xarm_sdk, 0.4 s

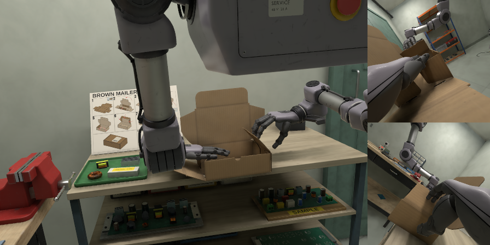R 417 -178 943, -1 59 -81, -1 81 59, 66, tips 15 6 125, 24 86 125, 5 87 125, -14 88 122, -37 88 109. L 414 53 851, -15 -43 -89, 1 90 -44, 29, tips 55 -104 75, 30 -143 97, 5 -153 102, -20 -144 97, -44 -123 85. Base. Camera -448 237 1268, 96 -13 -25, -16 -98 -8
right.set_servo_cartesian([417.1, -177.7, 942.9, 144.0, 0.0, -179.0])
right.set_gripper_position(588)
right.move_thumb(15.0, 5.5, 124.6)
right.move_index(24.1, 86.5, 125.4)
right.move_middle(5.0, 87.4, 124.9)
right.move_ring(-14.5, 87.9, 121.6)
right.move_little(-36.6, 87.8, 109.0)
left.set_servo_cartesian([414.3, 53.0, 850.8, -153.8, -7.6, 175.7])
left.set_gripper_position(258)
left.move_thumb(55.4, -103.7, 74.6)
left.move_index(30.2, -142.7, 97.2)
left.move_middle(5.0, -153.1, 101.8)
left.move_ring(-20.1, -144.5, 97.4)
left.move_little(-44.4, -122.8, 84.5)
base.move(0.0, 0.0, 0.0)

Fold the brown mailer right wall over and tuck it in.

right.set_servo_cartesian([418.3, -148.9, 923.1, 143.5, 0.0, -179.0])
right.set_gripper_position(610)
right.move_thumb(15.0, 5.2, 124.6)
right.move_index(24.0, 87.6, 125.4)
right.move_middle(5.0, 90.4, 125.2)
right.move_ring(-14.3, 88.2, 121.6)
right.move_little(-37.2, 87.7, 109.0)
left.set_servo_cartesian([404.8, 55.3, 849.1, -155.0, -13.9, 175.8])
left.set_gripper_position(253)
left.move_thumb(51.2, -104.8, 74.9)
left.move_index(30.6, -142.7, 97.2)
left.move_middle(5.0, -152.9, 101.5)
left.move_ring(-19.8, -144.5, 97.4)
left.move_little(-43.5, -121.8, 85.5)
base.move(0.1, 0.0, 0.0)
